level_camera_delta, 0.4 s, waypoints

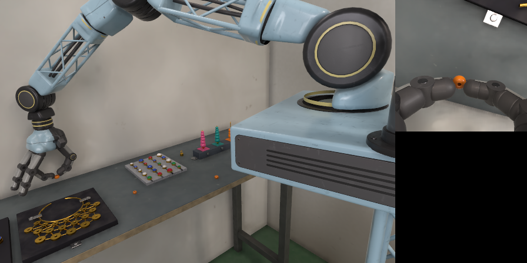R -520 399 820, -2 100 0, -60 -1 -80, 9, tips 0 -19 158, 30 113 166, 0 13 160, -30 114 165. Base. Camera 457, -2 31 95, 100 7 0

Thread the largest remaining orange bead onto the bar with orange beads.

R586460543500500499491t500505498i500487508m500494497r500488507 B500500500
